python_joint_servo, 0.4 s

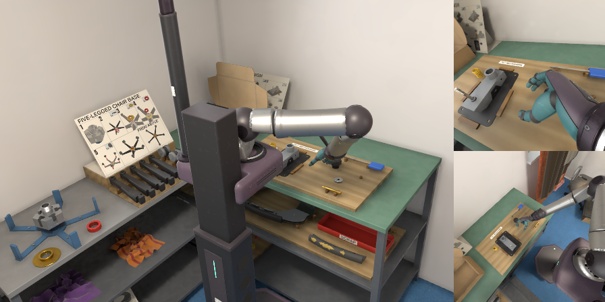R joints 64 86 46 101 37 7 -78, 516 -10 876, -5 67 -74, 100 1 -6, 56, tips 14 11 124, 24 82 125, 6 82 125, -9 40 65, -21 39 59. Torso joints 830. Base. Camera -884 -801 1853, 63 60 -49, 64 -76 -9
arm.servo_j([1.125, 1.508, 0.807, 1.769, 0.653, 0.116, -1.368])
arm.gripper.move(0.056)
arm.move_thumb(0.014, 0.011, 0.124)
arm.move_index(0.024, 0.082, 0.125)
arm.move_middle(0.006, 0.082, 0.125)
arm.move_ring(-0.009, 0.040, 0.065)
arm.move_little(-0.021, 0.039, 0.059)
torso.move(0.830)
base.move(0.000, 0.000, 0.000)

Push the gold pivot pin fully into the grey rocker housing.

arm.servo_j([1.292, 1.427, 0.661, 1.717, 0.620, 0.365, -1.445])
arm.move_thumb(0.015, 0.010, 0.124)
arm.move_ring(-0.009, 0.040, 0.066)
torso.move(0.828)
